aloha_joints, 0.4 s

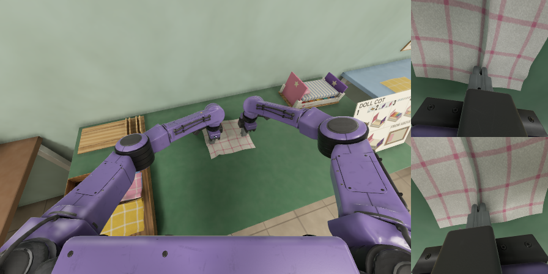R joints 87 25 62 59 -56 -75 -52, 614 -210 14, 0 0 -100, 97 25 0, 2. L joints 70 -2 92 48 -79 -95 5, 564 -33 13, 0 1 -100, -97 -25 -1, 2. Torso joints 757. Base. Head 0 55. Camera 120 0 683, 57 0 -82, 0 -100 0
[1.216, -0.043, 1.612, 0.841, -1.386, -1.659, 0.088, 0.03, 1.514, 0.439, 1.087, 1.035, -0.975, -1.306, -0.902, 0.03, 0.757, 0.000, 0.000, 0.000, 0.000, 0.960]

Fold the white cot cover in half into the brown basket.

[1.243, -0.025, 1.614, 0.881, -1.347, -1.696, 0.128, 0.00, 1.555, 0.463, 1.080, 1.087, -0.966, -1.324, -0.884, 0.04, 0.757, 0.000, 0.000, 0.000, 0.001, 0.960]
